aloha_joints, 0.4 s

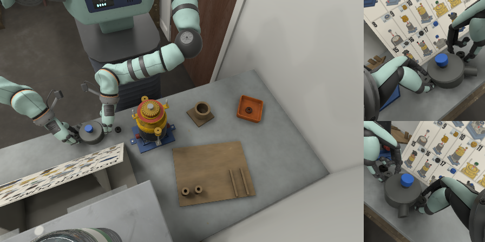R joints 62 88 -99 122 9 -25 119, 405 -287 27, -3 32 -95, 100 9 -1, 15, tips 13 20 104, 13 60 105, 5 36 62. L joints 82 6 -93 88 49 -78 141, 406 -184 29, -4 -32 -95, -99 11 0, 15, tips 13 -21 105, 13 -59 105, 5 -37 63. Torso joints 229. Base. Camera 803 -100 760, -38 25 -89, 40 91 8
[1.424, 0.107, -1.631, 1.538, 0.853, -1.359, 2.463, 0.18, 0.013, -0.021, 0.105, 0.013, -0.059, 0.105, 0.005, -0.037, 0.063, 1.086, 1.535, -1.725, 2.127, 0.163, -0.429, 2.069, 0.19, 0.013, 0.020, 0.104, 0.013, 0.060, 0.105, 0.005, 0.036, 0.062, 0.229, 0.000, 0.000, 0.000]

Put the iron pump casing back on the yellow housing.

[1.420, 0.106, -1.634, 1.535, 0.848, -1.357, 2.463, 0.06, 0.013, -0.026, 0.105, 0.013, -0.051, 0.105, 0.005, -0.037, 0.063, 1.083, 1.532, -1.722, 2.125, 0.160, -0.432, 2.072, 0.10, 0.013, 0.024, 0.104, 0.013, 0.055, 0.105, 0.005, 0.036, 0.063, 0.229, 0.000, 0.000, 0.000]
